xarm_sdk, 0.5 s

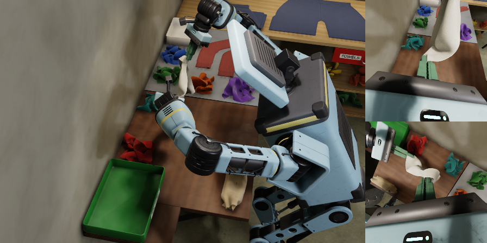R 508 -158 377, 31 25 -92, 66 -75 1, 2. L 554 -38 241, 11 -81 -58, -99 -3 -15, 2. Base. Camera 260 1348 1387, 13 -74 -67, -98 -20 3
right.set_servo_cartesian([508.3, -157.8, 376.8, 179.2, -23.4, 41.5])
right.set_gripper_position(17)
left.set_servo_cartesian([554.1, -38.1, 240.8, -165.7, -53.6, -99.8])
left.set_gripper_position(14)
base.move(0.0, 0.0, 0.0)

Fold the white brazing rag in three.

right.set_servo_cartesian([506.3, -163.1, 364.5, 171.5, -20.5, 58.2])
right.set_gripper_position(0)
left.set_servo_cartesian([539.9, -12.4, 264.8, -164.3, -39.2, -97.4])
left.set_gripper_position(0)
